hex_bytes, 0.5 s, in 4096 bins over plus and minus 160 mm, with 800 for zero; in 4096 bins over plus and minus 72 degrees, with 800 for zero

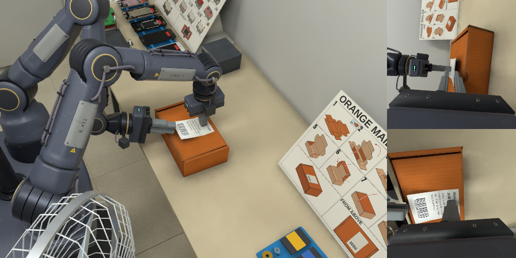R 58 889 794, 2 100 4, 91 -3 42, 0. L -42 875 755, 96 23 12, -22 97 -10, 13. Base. Camera 977, 2 76 65, 100 -3 0

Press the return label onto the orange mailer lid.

80C6A773F800800800FEF5986945A86557607A3B1F800800800
